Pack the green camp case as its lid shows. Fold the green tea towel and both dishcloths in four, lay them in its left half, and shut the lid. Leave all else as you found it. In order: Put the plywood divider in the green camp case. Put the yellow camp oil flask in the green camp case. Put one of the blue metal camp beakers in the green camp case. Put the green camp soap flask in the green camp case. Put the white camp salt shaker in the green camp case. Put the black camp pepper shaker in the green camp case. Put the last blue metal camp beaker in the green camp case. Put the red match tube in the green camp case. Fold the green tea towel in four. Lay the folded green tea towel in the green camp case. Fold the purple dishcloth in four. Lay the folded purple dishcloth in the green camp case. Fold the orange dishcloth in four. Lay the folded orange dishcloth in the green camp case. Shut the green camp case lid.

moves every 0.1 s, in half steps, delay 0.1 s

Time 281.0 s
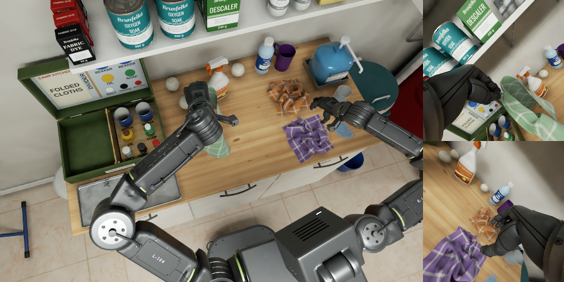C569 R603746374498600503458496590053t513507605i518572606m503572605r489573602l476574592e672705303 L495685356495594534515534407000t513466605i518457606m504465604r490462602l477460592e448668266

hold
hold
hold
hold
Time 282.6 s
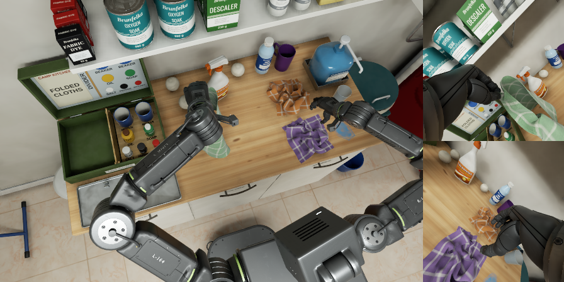C569 R603746374498600503458496590053t513507605i518572606m503572605r489573602l476574592e672705303 L495685356495594534515534407000t513466605i518457606m504465604r490462602l477460592e448668266

L499498496
R499490498e499494503 L499490496e500492500
R499476498e499480503 L499478496e500478500
R499460496e499462503 L499460496e501462502
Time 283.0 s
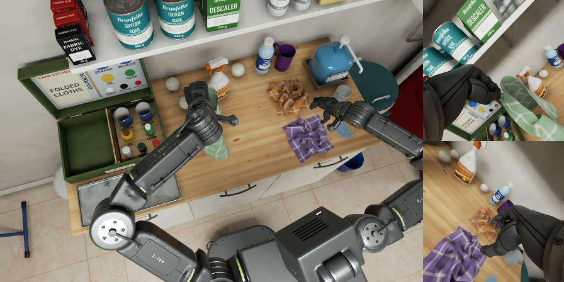C569 R603745374498600503458496590053t513507605i518572606m503572605r489573602l476574592e672705303 L495685356495594534515534407000t513466605i518457606m504465604r490462602l477460592e448668266

R499446496e499450503 L499446496e503450501
R499434496e497446503 L499434496e505446503
R499440496e497448503 L499440496e503448503
R499442498e497448503 L499442496e501450502
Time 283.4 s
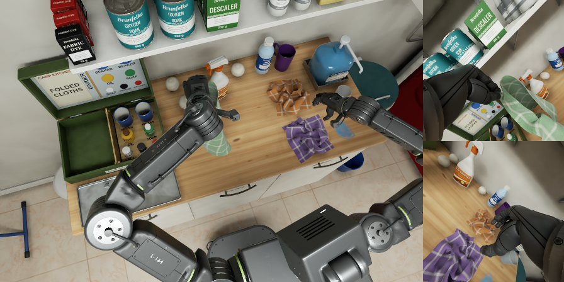C569 R603737374498600503458496591053t513507605i518572606m503572605r489573602l476574592e672698303 L495677356495594534515534407000t513466605i518457606m504465604r490462602l477460592e448660266

R499448498e499448503 L499450496e501450502
R499450498e499450503 L499450496e501450502
R499450496e499450503 L499450496e501450502
R499448496e499450503 L499448496e501450502
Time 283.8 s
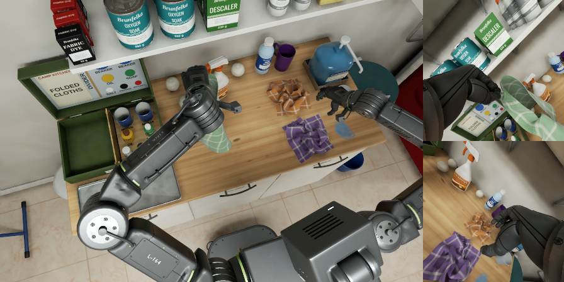C569 R603727374498600503458496591053t513507605i518572606m503572605r489573602l476574592e672689303 L495667356495594534515534407000t513466605i518457606m504465604r490462602l477460592e448651266

R499448496e499450503 L499450496e501452502
R499452496e499452503 L499452496e501454502
R499460496e499454503 L499460496e499456503
R499474498e499464503 L499474496e497468503
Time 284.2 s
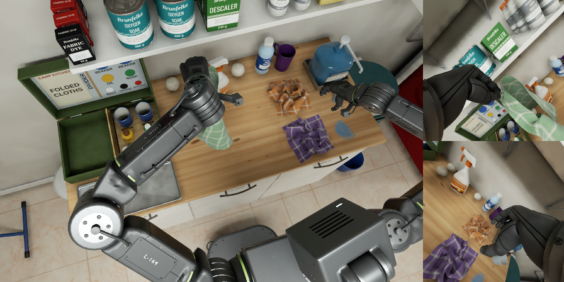C569 R603719374498600503458496590053t513507605i518572606m503572605r489573602l476574592e672680303 L495658356495594534515534407000t513466605i518457606m504465604r490462602l477460592e448642266

Le499484503
hold
hold
L499498498
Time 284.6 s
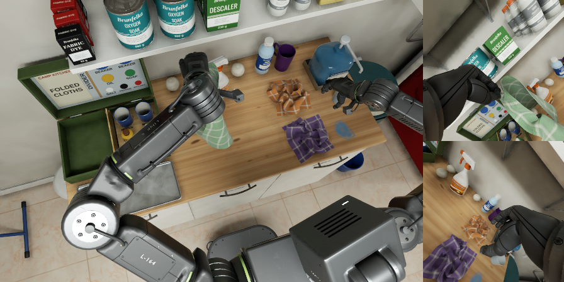C569 R603716374498600503458496590053t513507605i518572606m503572605r489573602l476574592e672676303 L495655356495594534515534407000t513466605i518457606m504465604r490462602l477460592e448638266

hold
L499498496
R499498496
hold
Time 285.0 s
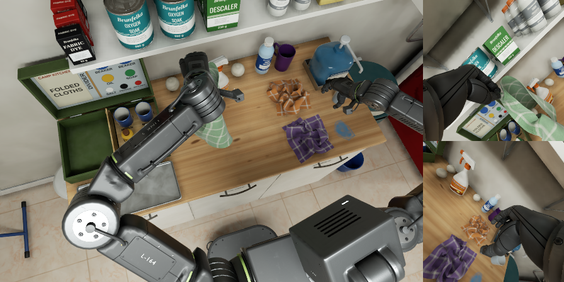C569 R603716374498600503458496590053t513507605i518572606m503572605r489573602l476574592e672676303 L495655356495594534515534407000t513466605i518457606m504465604r490462602l477460592e448638266

hold
hold
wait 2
R499500496 L499500496
R499508496e499508503 L499508496e501510502
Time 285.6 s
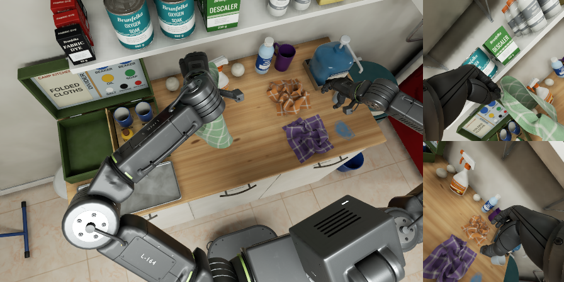C569 R603716374498600503458496590053t513507605i518572606m503572605r489573602l476574592e672676303 L495655356495594534515534407000t513466605i518457606m504465604r490462602l477460592e448638266

R499524496e499524503 L499524496e501526502
R499540498e499542503 L499542496e501542502
R499554498e499552503 L499556496e499554503
R499560498e499554503 L499560498e499556503
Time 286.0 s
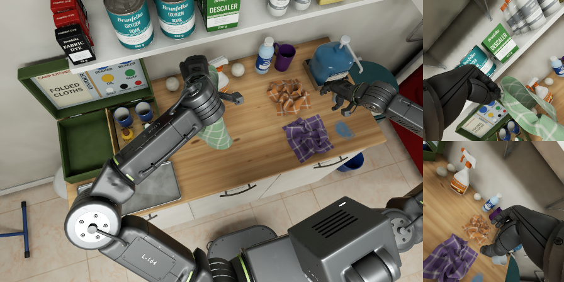C569 R603720374498600503458496590053t513507605i518572606m503572605r489573602l476574592e672679303 L495659356495594534515534407000t513466605i518457606m504465604r490462602l477460592e448642266

R499556496e499552503 L499556496e499554503
R499550496e499550503 L499550496e501550502
R499548496e499548503 L499548496e501550502
R499548496e499550503 L499548496e501550502
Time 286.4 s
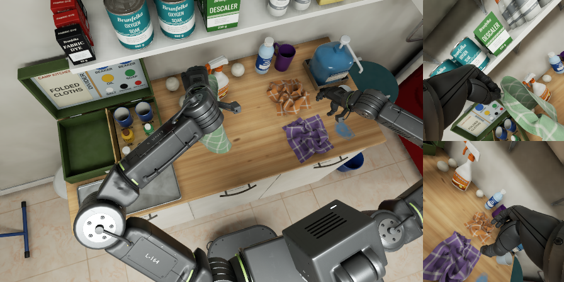C569 R603730374498600503458496590053t513507605i518572606m503572605r489573602l476574592e672689303 L495670356495594534515534407000t513466605i518457606m504465604r490462602l477460592e447652266

R499546498e497548503 L499546496e501550504
R499544498e497548503 L499544496e501548502
R499540498e497546503 L499540496e503546501
R499530496e499542503 L499530496e504540501
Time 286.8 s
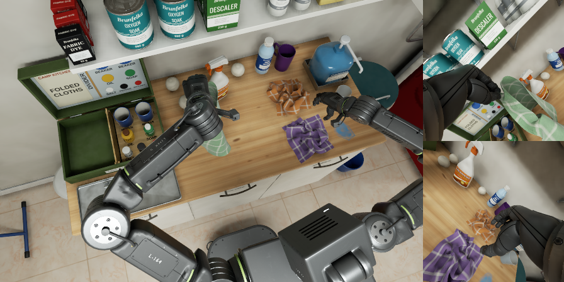C569 R603739374498600503458496590053t513507605i518572606m503572605r489573602l476574592e672697303 L495678356495594534515534407000t513466605i518457606m504465604r490462602l477460592e447660266

hold
hold
hold
hold
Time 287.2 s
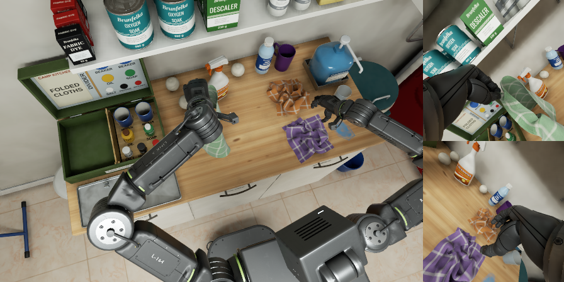C569 R603742374498600503458496590053t513507605i518572606m503572605r489573602l476574592e672703303 L495682356495594534515534407000t513466605i518457606m504465604r490462602l477460592e448665266

hold
hold
hold
hold
hold
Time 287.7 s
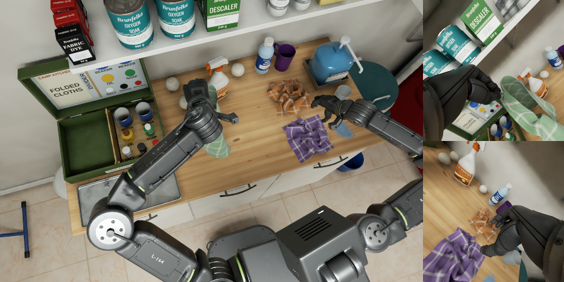C569 R603743374498600503458496590053t513507605i518572606m503572605r489573602l476574592e672702303 L495682356495594534515534407000t513466605i518457606m504465604r490462602l477460592e448665266

hold
hold
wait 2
L516500499500502500500
L534500501
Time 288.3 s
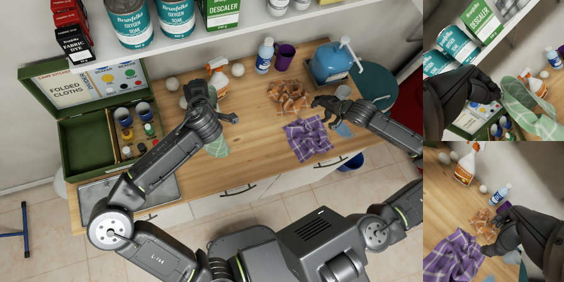C569 R603743374498600503458496590053t513507605i518572606m503572605r489573602l476574592e672702303 L495682356495594534515534407000t513466605i518457606m504465604r490462602l477460592e448665266

L556502505500504500500
L570502507500506500500
L576504509500508500500
L578502508500508500500e543484536
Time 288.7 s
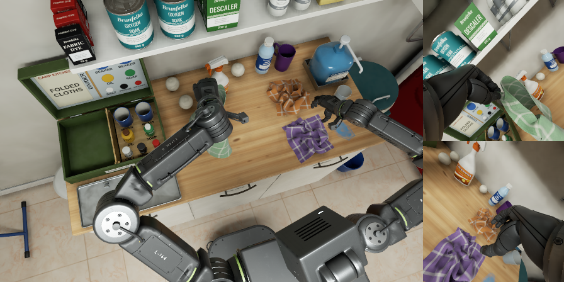C569 R603743374498600503458496590053t513507605i518572606m503572605r489573602l476574592e672702303 L503683357495594534513534407000t513466605i518457606m504465604r490462602l477460592e452663270

L578502508502508499500e545484536
L578502506501506497500e547484535
L576502507501506497500e550486536
L576504509500506500500
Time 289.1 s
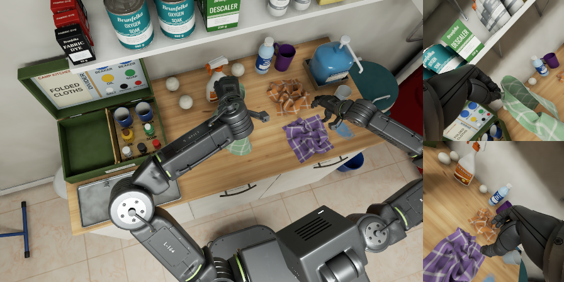C569 R603743374498600503458496590053t513507605i518572606m503572605r489573602l476574592e672703303 L517683359497594534508534406000t513466605i518457606m504465604r490462602l477460592e460660277

L576504509500508500500
L576504509500508500500
L577506510502508499500
L575506511502510499500e555498532
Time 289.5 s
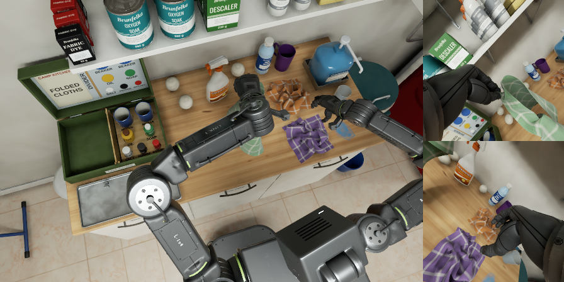C569 R603743374498600503458496590053t513507605i518572606m503572605r489573602l476574592e672703303 L531684362498594534505534406000t513466605i518457606m504465604r490462602l477460592e469659283

L576508513502510499500e556500530
L574508514500512500500e556502530
L575510516500512500500e557506532
L573514516501512497500e554510531
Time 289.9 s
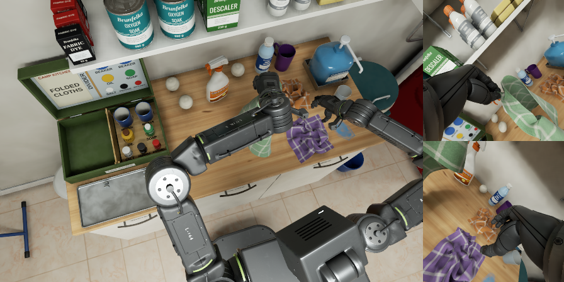C569 R603743374498600503458496590053t513507605i518572606m503572605r489573602l476574592e672703303 L545686364500594534499534406000t513466605i518457606m504465604r490462602l477460592e479658288

L566524514501510497500
L555538514502508499500
L528554510502506499500
L499566504
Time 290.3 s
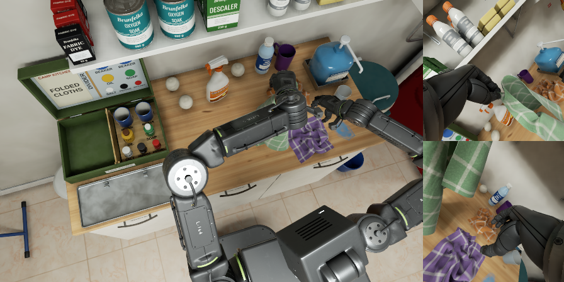C569 R603743374498600503458496590053t513507605i518572606m503572605r489573602l476574592e672703303 L557690368502594534493534406000t513466604i518457606m504465604r490462602l477460592e487660293

L473568502499500498500
L456564502497496499500e470524506
L446558503
L442554504496494501500
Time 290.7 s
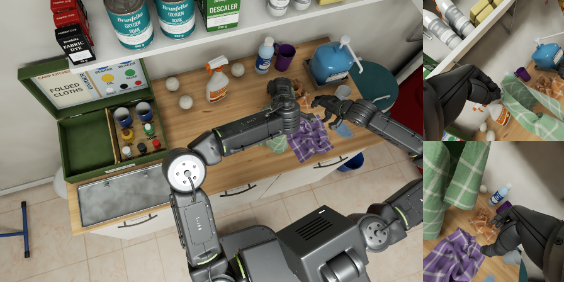C569 R603743374498600503458496590053t513507605i518572606m503572605r489573602l476574592e672703303 L555702369503594533493534406000t513466604i518457606m504465604r490462602l477460592e484665296

L438550504496494501500
L436548504496494499500
L436550504496494499500
L436550504494494500500e465522495
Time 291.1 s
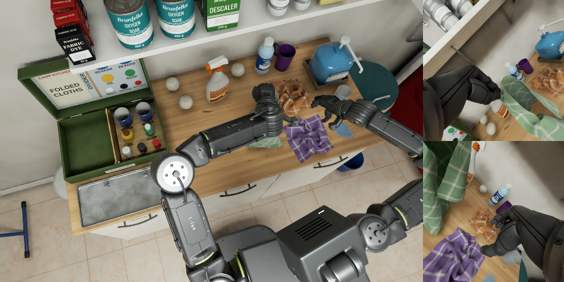C569 R603743374498600503458496590053t513507605i518572606m503572605r489573602l476574592e672703303 L545711370502595532496532405000t513466604i518457606m504465604r490462602l477460592e477669295

L437548506494494502500
L437548506496494501500
L438548504496494501500
L438550504496494499500
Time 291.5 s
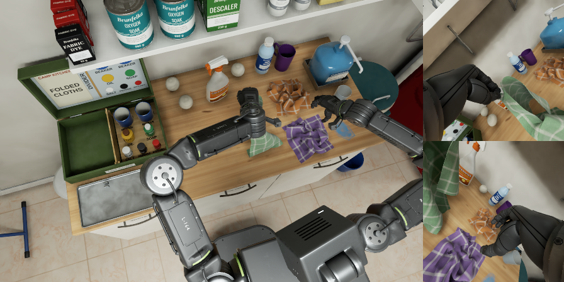C569 R603743374498600503458496590053t513507605i518572606m503572605r489573602l476574592e672703303 L534720372500596529499529404000t513466604i518457606m504465604r490462602l477460592e470674294

L436550504496494499500
L438550504496494501500
L441552505496494501500e475524494
L442554504496494501500
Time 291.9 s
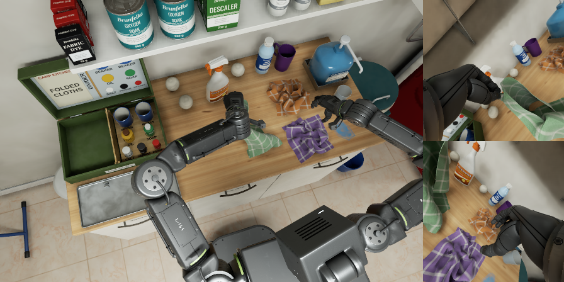C569 R603743374498600503458496590053t513507605i518572606m503572605r489573602l476574592e672703303 L523729373500597526503526404000t513466604i518457606m504465604r490462602l477460592e464679293

L442554504496496499500
L444556502496496499500
L444556502
L444556502497496499500
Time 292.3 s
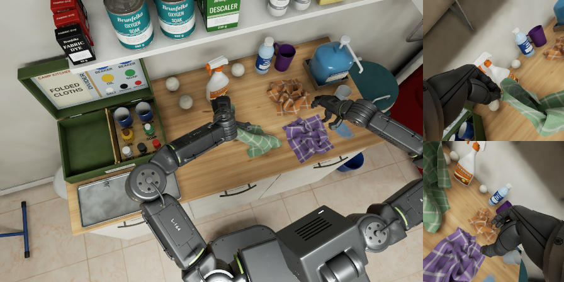C569 R603743374498600503458496590053t513507605i518572606m503572605r489573602l476574592e672703303 L513739374499597523505523403000t513466604i518457606m504465604r490462602l477460592e459684291

L442556502497496499500e481530494
L444556502496496499500
L444556502496496499500
L444556502496496499500
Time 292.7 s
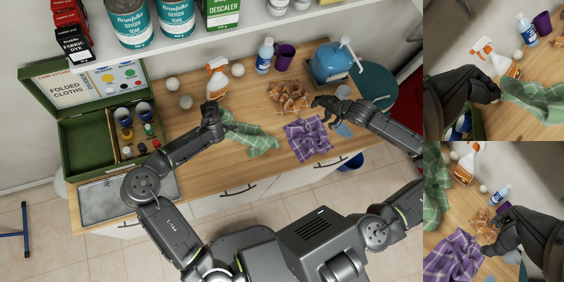C569 R603743374498600503458496590053t513507605i518572606m503572605r489573602l476574592e672703303 L503749375499598521508521403000t513466604i518456606m504465604r490462602l477460592e455689289

L444558502498496501500
L442558502498496501500
L444556504498496501500
L444556504496496499500e492528496
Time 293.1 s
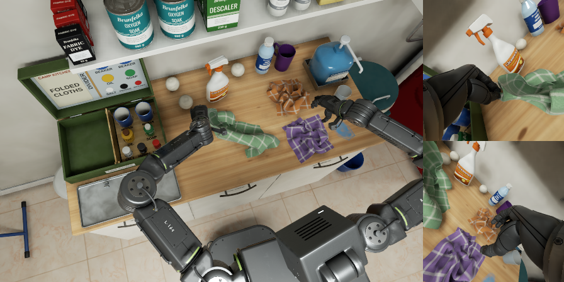C569 R603743374498600503458496590053t513507605i518572606m503572605r489573602l476574592e672703303 L493760376498598519510519402000t513466604i518456606m504465604r490462602l477460592e452695288

L444556502496496499500e495524497
L444556502496496499500e498524501
L444556502497496499500
L446556503498496501500
